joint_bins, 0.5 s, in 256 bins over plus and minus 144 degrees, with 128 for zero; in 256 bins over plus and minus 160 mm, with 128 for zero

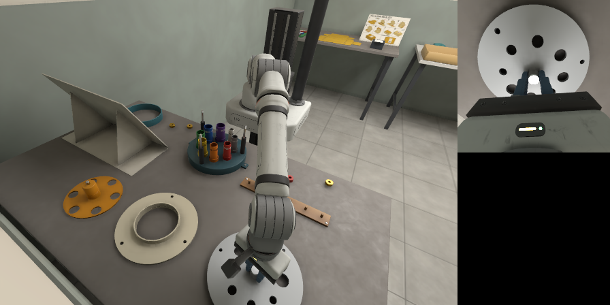R joints -26 69 44 0 68 40, 728 323 29, -1 -1 -100, -25 -97 1, 23. Torso joints 485. Base. Camera 970 365 578, -68 -37 -63, -51 86 5

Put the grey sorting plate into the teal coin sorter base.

128 127 128 128 129 128 0 128 128 128 128
